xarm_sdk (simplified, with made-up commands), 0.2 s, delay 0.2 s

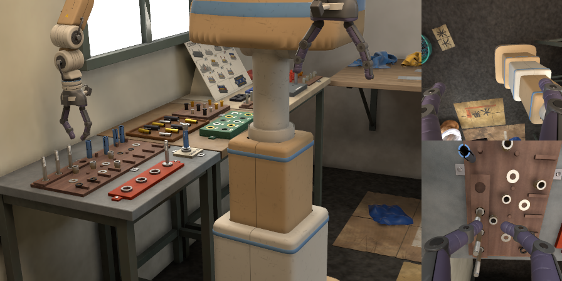R 139 -606 113, 0 1 -100, -10 100 1, 24, tips 0 -21 146, 0 20 146. L 294 284 415, 0 0 -100, 0 -100 0, 126, tips 0 75 146, 0 -74 147. Base. Camera 1383 713 641, -79 -53 -30, -54 84 -3
right.set_servo_cartesian([139.2, -605.6, 113.4, 179.6, -0.1, -174.4])
right.set_gripper_position(162)
right.move_thumb(0.0, -20.7, 145.8)
right.move_index(0.0, 20.0, 146.5)
left.set_servo_cartesian([293.9, 284.2, 414.8, 180.0, 0.1, 0.0])
left.set_gripper_position(850)
left.move_thumb(0.0, 74.6, 146.0)
left.move_index(0.0, -74.0, 146.6)
base.move(0.0, 0.0, 0.0)

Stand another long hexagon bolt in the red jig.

right.set_servo_cartesian([157.3, -631.6, 107.7, 180.1, 0.3, -175.5])
right.set_gripper_position(163)
right.move_thumb(0.0, -20.9, 145.8)
right.move_index(0.0, 19.8, 146.5)
left.set_servo_cartesian([294.0, 284.2, 414.8, 179.9, 0.0, 0.0])
